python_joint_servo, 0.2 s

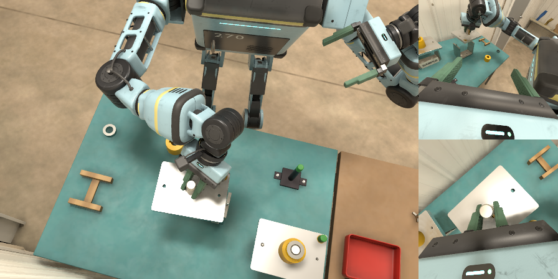R joints 114 15 -71 85 -127 111 91, 617 -111 215, 44 -29 -85, -56 -83 -1, 24. L joints 65 49 23 144 -64 86 17, 305 212 365, 37 -86 -35, -90 -43 8, 110. Torso joints 417. Base. Camera 831 -74 1036, -39 -1 -92, -10 99 4
right.servo_j([1.982, 0.267, -1.240, 1.475, -2.221, 1.944, 1.584])
right.gripper.move(0.024)
left.servo_j([1.128, 0.864, 0.401, 2.510, -1.117, 1.494, 0.290])
left.gripper.move(0.110)
torso.move(0.417)
base.move(0.000, 0.000, 0.000)

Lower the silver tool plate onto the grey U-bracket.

right.servo_j([2.029, 0.204, -1.345, 1.404, -2.158, 1.907, 1.699])
right.gripper.move(0.001)
left.servo_j([1.128, 0.864, 0.403, 2.511, -1.115, 1.494, 0.292])
